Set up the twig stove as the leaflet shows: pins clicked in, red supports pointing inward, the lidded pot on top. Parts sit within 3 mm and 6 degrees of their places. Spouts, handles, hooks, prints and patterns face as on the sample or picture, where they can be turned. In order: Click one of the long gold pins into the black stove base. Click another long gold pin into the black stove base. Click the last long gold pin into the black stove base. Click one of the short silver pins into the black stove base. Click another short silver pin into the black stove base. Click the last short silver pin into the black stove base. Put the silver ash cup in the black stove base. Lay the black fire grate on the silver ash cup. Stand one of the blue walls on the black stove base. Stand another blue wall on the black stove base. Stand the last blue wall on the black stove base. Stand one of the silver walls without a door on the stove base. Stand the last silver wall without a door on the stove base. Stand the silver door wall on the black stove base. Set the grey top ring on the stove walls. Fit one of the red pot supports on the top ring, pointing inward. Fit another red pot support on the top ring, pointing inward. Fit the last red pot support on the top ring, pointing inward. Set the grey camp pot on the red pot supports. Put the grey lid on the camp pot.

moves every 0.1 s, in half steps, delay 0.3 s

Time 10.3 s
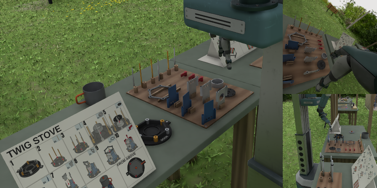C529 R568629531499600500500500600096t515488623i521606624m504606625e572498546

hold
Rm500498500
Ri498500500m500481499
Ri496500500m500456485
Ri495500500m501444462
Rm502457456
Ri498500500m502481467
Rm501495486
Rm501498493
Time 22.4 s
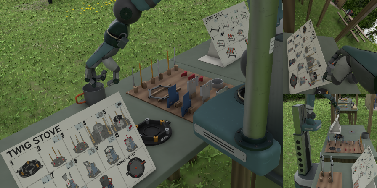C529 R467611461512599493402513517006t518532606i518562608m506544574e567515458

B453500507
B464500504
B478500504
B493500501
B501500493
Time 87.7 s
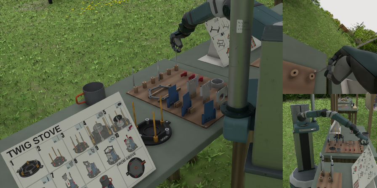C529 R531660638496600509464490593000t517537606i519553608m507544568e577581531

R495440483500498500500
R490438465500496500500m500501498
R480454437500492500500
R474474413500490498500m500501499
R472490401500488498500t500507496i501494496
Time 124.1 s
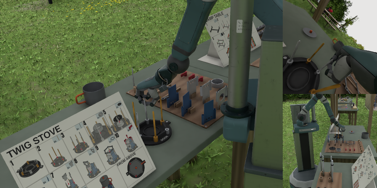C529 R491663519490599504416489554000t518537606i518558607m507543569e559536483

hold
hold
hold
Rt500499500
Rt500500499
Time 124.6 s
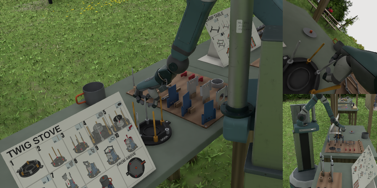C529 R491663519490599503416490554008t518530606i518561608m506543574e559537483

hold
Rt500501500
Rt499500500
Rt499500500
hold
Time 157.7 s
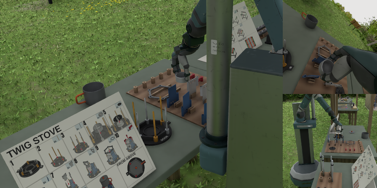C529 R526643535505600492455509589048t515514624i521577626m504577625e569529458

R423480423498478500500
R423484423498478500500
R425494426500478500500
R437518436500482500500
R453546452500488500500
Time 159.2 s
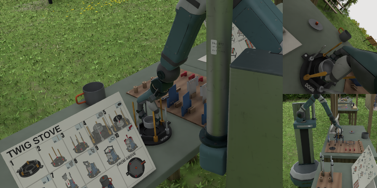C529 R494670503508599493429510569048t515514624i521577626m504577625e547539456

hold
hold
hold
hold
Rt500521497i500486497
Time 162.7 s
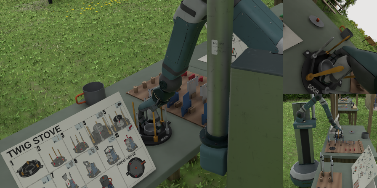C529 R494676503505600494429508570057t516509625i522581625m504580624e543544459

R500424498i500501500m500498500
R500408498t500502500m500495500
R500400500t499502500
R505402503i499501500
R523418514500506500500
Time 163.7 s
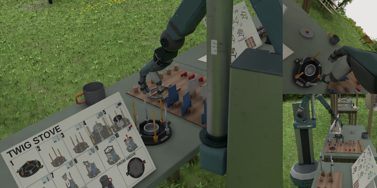C529 R500641507505600494434508574057t515511625i521582625m504583625e561526445

R593520562502524502500
R593520564502524502500
R593518564502522500500
R593518564504522499500
R593518564504522501500
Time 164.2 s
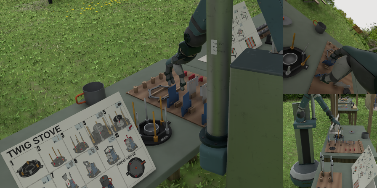C529 R523645523502600495452506587057t515511625i521582625m504583625e568525450

R593518564504522501500
R593518562504522499500
R593518562502522500500
R593520562504520499500
R592526560504520499500
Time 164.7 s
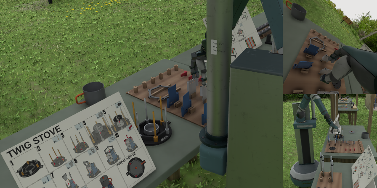C529 R547650541500600497472503596057t515511625i521582625m504583625e575529460

R585534556504518499500
R576542549504514499500
R555546535502510500500
R534544520502506500500
R518532509
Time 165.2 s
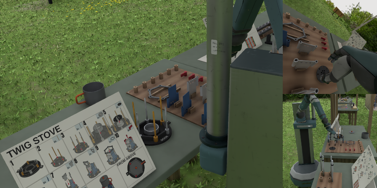C529 R570657557500600499489501599057t515511625i521582625m504583625e583536471

R509518502
R502506502
hold
hold
hold
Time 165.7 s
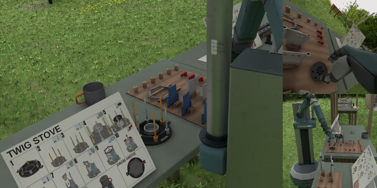C529 R577666561500600500493500600057t515511625i521582625m504583625e586544478

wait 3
Rt500511500i500488500m500488500
hold
Rt500511500i500488500m500488500
Rt500509500m500495500
Rt500503500i500495500m500495500
Rt500504500
Rt500504498i500496499
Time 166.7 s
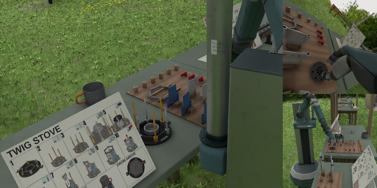C529 R577666561500600500493500600034t515522625i521570626m504571625e586544478

Rt500502500i500499500m500499500
R500504500t500501500
R500508500i500501500
R500518500
R500530500
R500534500
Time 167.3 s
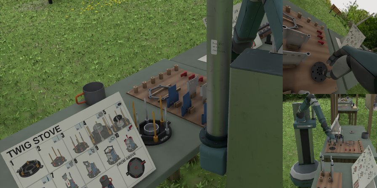C529 R576666561500600500493500600024t515527624i521566625m504567625e585544479

R500534500
R500526498
R500514500
R500506500
hold
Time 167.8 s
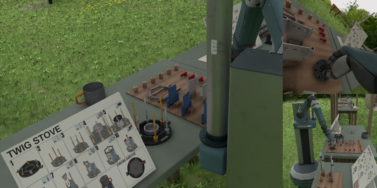C529 R576674561500600500493500600025t515527625i521566625m504567625e585549482

hold
R502500500t500506500i500496500m500495500
hold
Ri500496500m500495500
Rt500505500i500496500m500495500
Rt500505500i500496500m500495500
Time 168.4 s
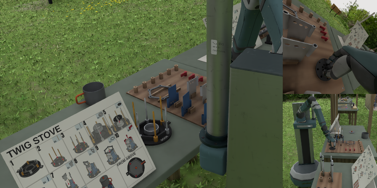C529 R576676561500600500493500600023t515528625i521566625m504566625e585550483

Rt500505500i500496500m500495500
Rt500505500i500496500m500495500
Ri500496500m500495500
Rt500500499i500501500m500497500
Rt500505498i500498499m500499499
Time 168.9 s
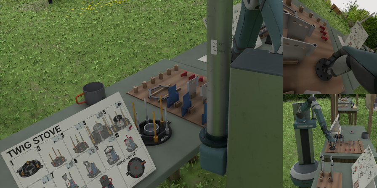C529 R577676561500600500493500600008t515536625i521559625m504558625e585550483

Rt501510497i500495498m500499498
Rt500508498i500496499m500500499
Rt500506498m500499499
R500494500m500498499
R500484500
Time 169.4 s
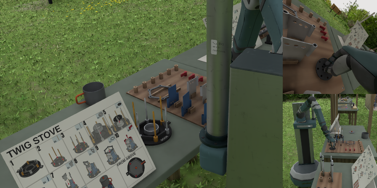C529 R577676561500600500493500600004t515538624i521558625m504555625e585550483

R500466498
R498448498
R491428494
R481418487500496500500
R462420472500492500500i499495498
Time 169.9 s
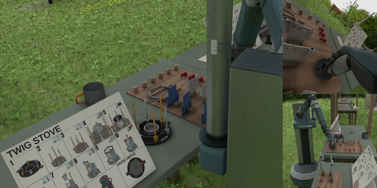C529 R576671561500600500493500600004t515538624i521558626m504556625e585548482

R442432460498488500500t501507498
R426452451498484500500i499494498m501497499
R415472444500482500500i500495498
R410488443500480500500
R410494441498478500500
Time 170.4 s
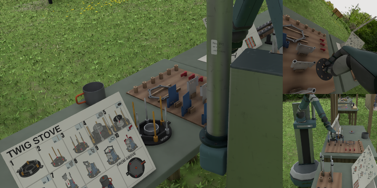C529 R566651554500600500486500599003t515538624i521558625m504556625e583534468

R410496439498478500500
R412496441500480500500
R422496449500482502500
R436498459500484500500
R456500471498490500500
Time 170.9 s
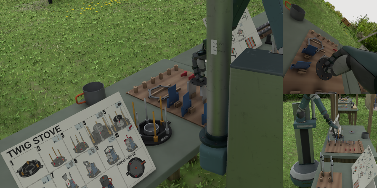C529 R543648538501600500467500594003t515538624i521557625m505555625e575528459

R475500484498494500500
R488498492
hold
hold
R498500500
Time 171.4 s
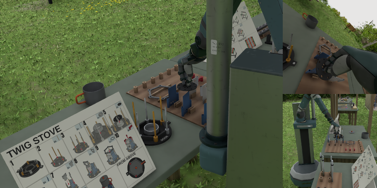C529 R531648530501600500457500590003t515538624i521557625m505555625e571527455

B501500501
B508500503
B521500507
B535500513
B546501519
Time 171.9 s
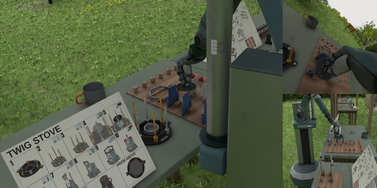C529 R531648530500600500457500590003t515538624i521557625m505555625e571527455

B554501523
B558502522
B558502521
B554501518
B546501514
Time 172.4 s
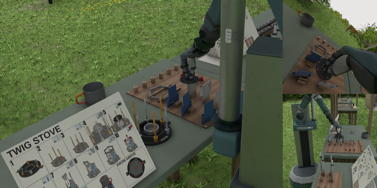C529 R537648547500600500452500588003t515538624i521557625m505555625e579527471

B534501512
B519501507
hold
hold
hold
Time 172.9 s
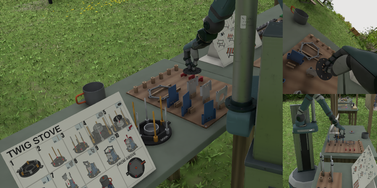C529 R541648565500600500447501585003t515538624i521558625m505555625e589527493

hold
hold
hold
hold
R500492500 B500500500
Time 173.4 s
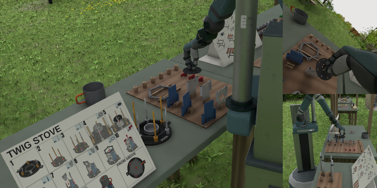C529 R541648565500600500447500585003t515538624i521557625m505555625e589527494

R497480494
R486464478500494500500
R472456460500490500500
R455462441500484500500
R441476423500478500500
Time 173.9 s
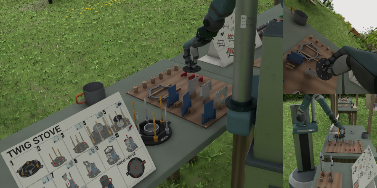C529 R541645564500600500447500585003t515538624i521558625m505555625e590526493

R434488415500476500500t502507498
R433494411500476500500
R432498409498476500500
R430500409498474500500
R429500409500474500500
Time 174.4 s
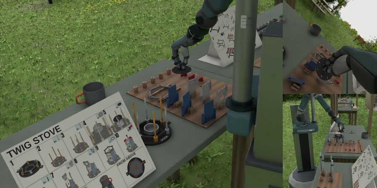C529 R527638546501600500432500573003t516538624i521558625m505555625e591522482

R430500409500474500500
R430502407498474500500
R430508407498474500500
R433520411500476500500
R438536418500478502500
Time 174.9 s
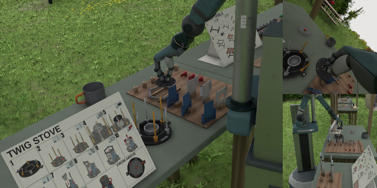C529 R510638522501600501416501555003t516538624i521558625m505555625e586521475

R457560441498486502500
R476580468498492500500
R489578486
R497562492
R501538496
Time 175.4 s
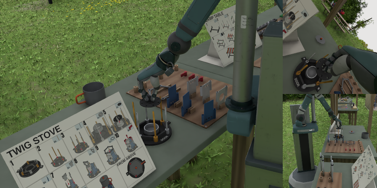C529 R496648503501600500408501539003t516538624i521558625m505555625e575525473

R502518498
hold
hold
R500500500
hold
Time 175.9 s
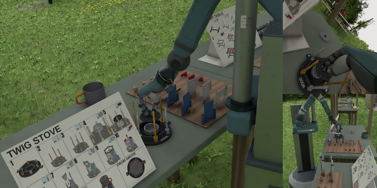C529 R495660502501600500408501538003t516538624i521558625m505555625e565532476

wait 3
R502504500
R502510500
R500520500
R500528500502498502500
R500532498t500507498m500497498
R500532498
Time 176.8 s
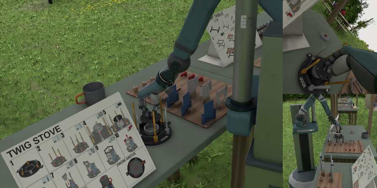C529 R495662502501600500408501538003t516538624i521558625m505555625e564533477

R500528500
R500520500
R502512500
R500506500
hold
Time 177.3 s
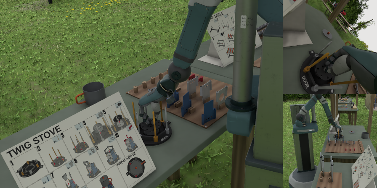C529 R495670502501600501407500537003t516538624i521558625m504555625e559538479

hold
hold
Rt500505499i499496499m500498500
Rt500502500i500499500m500499500
Rt500499500i500501500m500501500
Rt500497500i500503500m500503500
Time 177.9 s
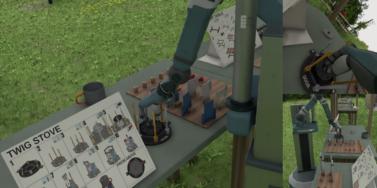C529 R495671502500600501407500537003t516538624i521558625m504555625e558539479

Rt500495500i500505500m500505500
Rt500492500i500507500m500508500
Rt500494500i500504500
Rt500497500i500501500
hold
